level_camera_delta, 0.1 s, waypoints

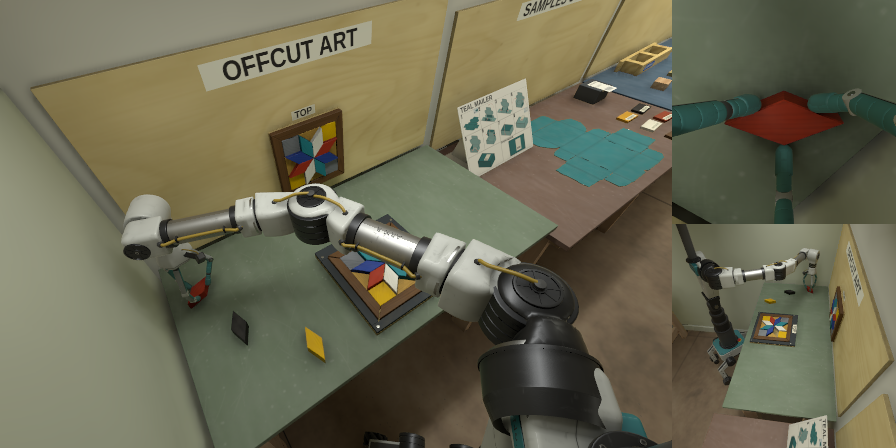R -429 756 477, 0 100 0, -73 0 -69, 45, tips 0 -28 200, 25 15 199, -25 15 199. Base. Camera 788, -4 73 68, 100 5 0

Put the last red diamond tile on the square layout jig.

R500503500500500500481t500506499i493497499m508495498 B500500500
